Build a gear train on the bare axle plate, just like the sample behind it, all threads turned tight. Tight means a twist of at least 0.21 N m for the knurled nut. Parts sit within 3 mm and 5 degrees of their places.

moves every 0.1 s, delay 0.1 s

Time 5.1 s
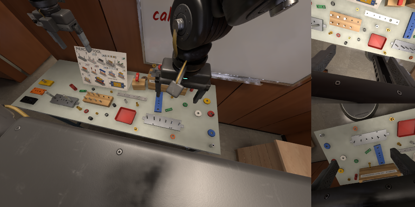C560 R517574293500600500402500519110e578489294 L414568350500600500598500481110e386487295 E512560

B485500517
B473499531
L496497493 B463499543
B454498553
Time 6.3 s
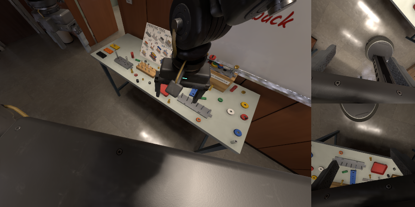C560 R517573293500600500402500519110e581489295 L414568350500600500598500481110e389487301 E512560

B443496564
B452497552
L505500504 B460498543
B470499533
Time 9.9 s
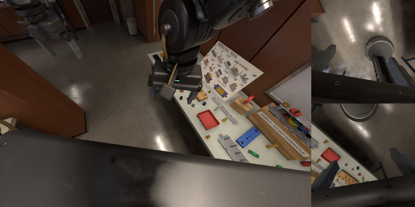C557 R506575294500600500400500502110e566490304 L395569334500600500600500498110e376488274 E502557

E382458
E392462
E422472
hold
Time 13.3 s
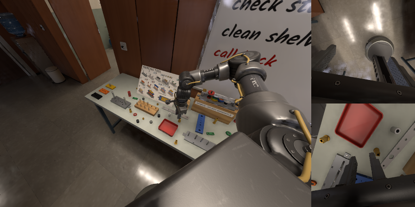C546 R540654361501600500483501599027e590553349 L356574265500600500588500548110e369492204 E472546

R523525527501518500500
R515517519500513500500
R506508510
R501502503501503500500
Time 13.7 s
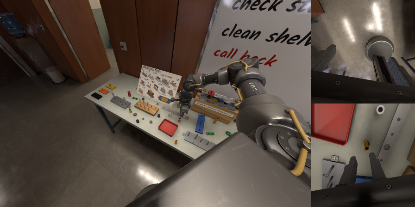C546 R548664371500600499506501600027e592559347 L356573264500600500588500548110e369492203 E472546

hold
hold
hold
R500511502
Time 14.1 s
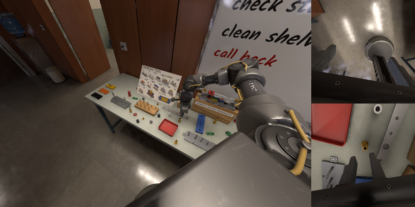C546 R549664371500600500508500600027e593560348 L356574265500600500588500548110e369492204 E472546

R501523503500501501500
R501531503
R500532503
R500529502500500500500e488514503
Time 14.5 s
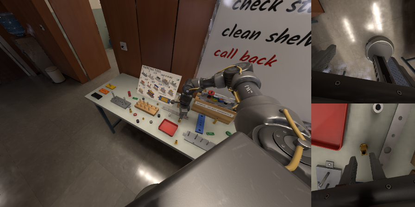C546 R549673372500600500508500600027e591564348 L356574265500600500588500548110e369492203 E472546

R500524501
R500517500
R500513499
R500506500
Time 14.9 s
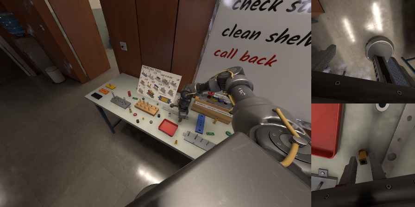C546 R549682372500600500508500600027e587569349 L356574265500600500588500548110e369492203 E472546

hold
hold
R500500500
hold
R500500500500500500479
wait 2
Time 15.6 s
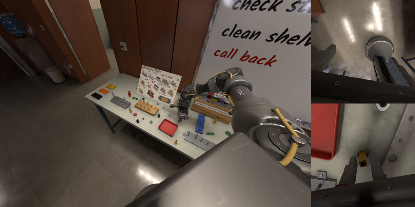C546 R549683373500600500509500600027e586571349 L356574265500600500588500548110e369493203 E472546

hold
hold
hold
R500495500
R500485500
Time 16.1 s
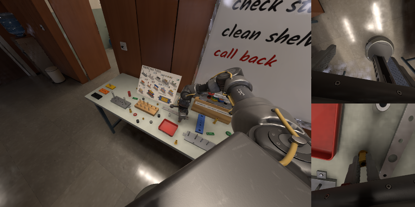C546 R549683373500600500509500600013e586570349 L356574265500600500588500548110e369493203 E472546

R500473500
R500461500
R501454497500501500500
R502451493499503500500
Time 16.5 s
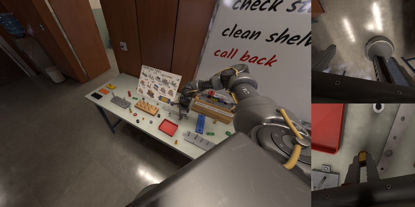C546 R549674373500600500508500600013e590565348 L356574264500600500588500548110e369492203 E472546

R505457483499506500500
R509467470499511500500
R512482460500515499500
R513492457500517500500e523497487
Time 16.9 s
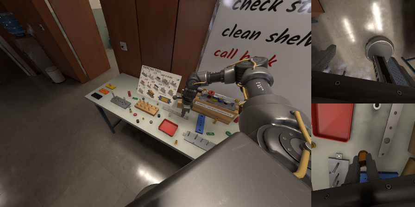C546 R551657366499600500517500599013e599556345 L356574265500600500588500548110e370492203 E472546

R511498463499514500500
R508500472499510500500
R505501483499506500500
hold
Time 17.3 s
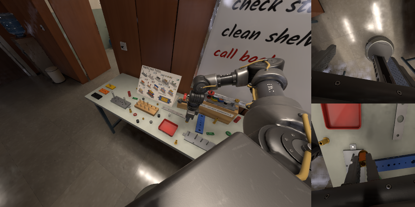C546 R555655351500600500536500593013e608556340 L356574265500600500588500548110e369492204 E472546

R500500498500501500500
hold
hold
B499500499
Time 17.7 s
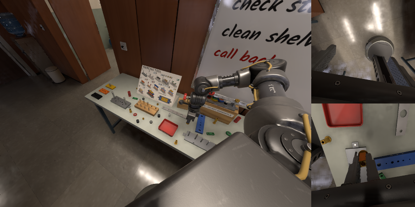C546 R556655350500600500538500592013e608556339 L356574265500600500588500548110e369492203 E472546

B490500490
B475501476
R504499498 B461501466
L508495495 B456501468
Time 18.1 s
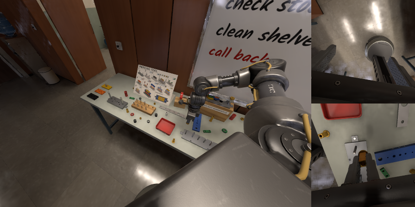C546 R557655349501600500538500593013e610556337 L357575264501600500588500548110e372492202 E472546

R505497494 B462500472
B474499483
R494501504 L492504503
hold
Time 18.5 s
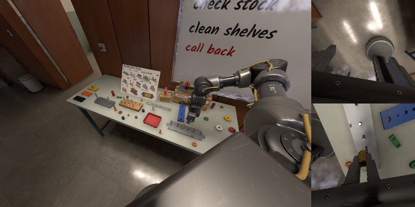C546 R555654351499600501538499593013e605556342 L356572265499600501588501548110e366493207 E472546

hold
hold
hold
R505498495
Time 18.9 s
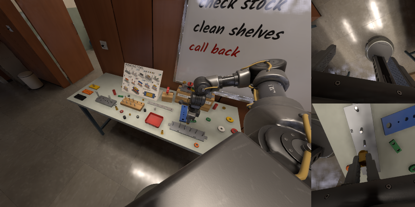C546 R557655349500600500538500593013e610556337 L357575264501600500588500548110e371492202 E472546

hold
hold
hold
hold
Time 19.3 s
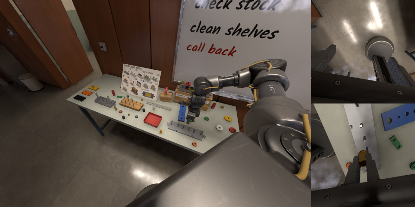C546 R556655350500600501538500593013e608556340 L356573265500600500588500548110e369492204 E472546

hold
R502503499 B500500500
R501508500
R499510502
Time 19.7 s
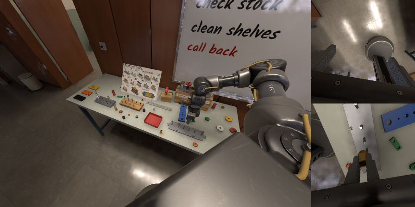C546 R556656350500600500538500593013e607557340 L356573265500600500588500548110e369493204 E472546

R498509502
R499505501
hold
hold
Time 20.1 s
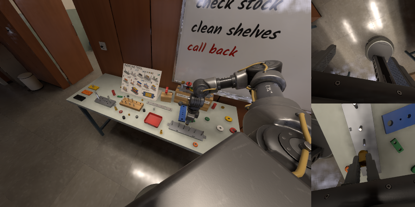C546 R556659350500600500538500593013e607558340 L356574265500600500588500548110e370492203 E472546

hold
hold
R494506505
R491513509
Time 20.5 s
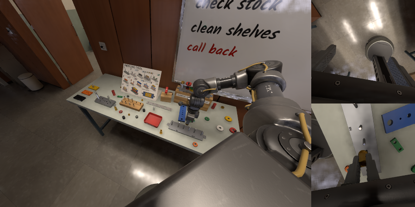C546 R556659351500600500538500593013e607558340 L356574265500600500588500548110e369492204 E472546

R492517508
R497515504
R500511500
R501507499
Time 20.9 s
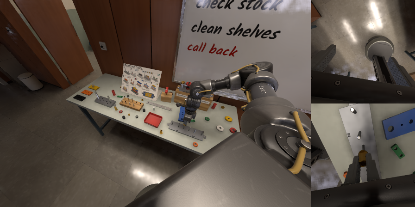C546 R553664353500600500538500593013e603561342 L356574265500600500588500548110e370492203 E472546

R500506499
R499505500
R499503500
R500501500
